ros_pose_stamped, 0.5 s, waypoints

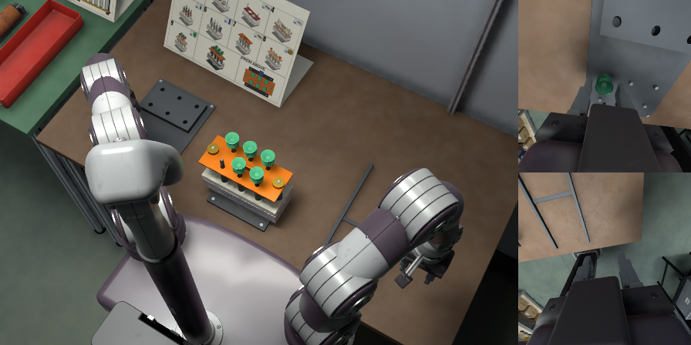R 309 -295 245, -1 0 -100, 0 -100 0, 46. L 368 567 56, 0 -1 -100, 0 -100 1, 44. Base. Camera -228 -276 1573, 38 26 -89, 52 -85 -3
right_pose: {position: {x: 0.3095, y: -0.2949, z: 0.2452}, orientation: {x: 1.000, y: 0.002, z: -0.006, w: 0.001}}
right_gripper: {position: 0.0461}
left_pose: {position: {x: 0.3680, y: 0.5667, z: 0.0563}, orientation: {x: 1.000, y: 0.002, z: -0.002, w: 0.004}}
left_gripper: {position: 0.0445}
base: {forward: 0.0000, left: 0.0000, turn_left: 0.000}

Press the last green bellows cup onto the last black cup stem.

right_pose: {position: {x: 0.3095, y: -0.2949, z: 0.2451}, orientation: {x: 1.000, y: 0.002, z: -0.007, w: 0.001}}
left_pose: {position: {x: 0.3681, y: 0.5672, z: 0.0351}, orientation: {x: 1.000, y: 0.002, z: -0.001, w: 0.003}}
